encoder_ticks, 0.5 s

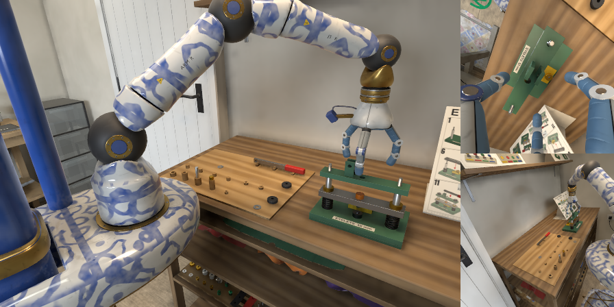R joints 18 44 -23 70 17 69 -54, 545 -294 174, 0 0 -100, 98 22 0, 100, tips 0 -58 147, 50 29 147, -50 29 147. Torso joints 534. Base. Camera -104 -559 464, 59 72 -38, 76 -65 -6
2254,2552,1784,2850,2247,2827,1429,100,0,-58,147,50,29,147,-50,29,147,534,0,0,2048

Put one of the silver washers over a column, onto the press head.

2255,2541,1783,2829,2241,2859,1435,105,0,-62,147,54,31,147,-54,32,147,534,0,0,2048
